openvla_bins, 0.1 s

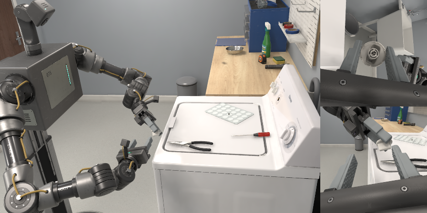R -71 137 1203, 29 -47 84, 89 -18 -41, 60. L -14 101 1280, 54 66 -52, -38 -36 -85, 40. Camera 775, -9 -90 -43

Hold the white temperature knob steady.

129 126 131 128 128 128 139 120 128 125 122 127 128 78
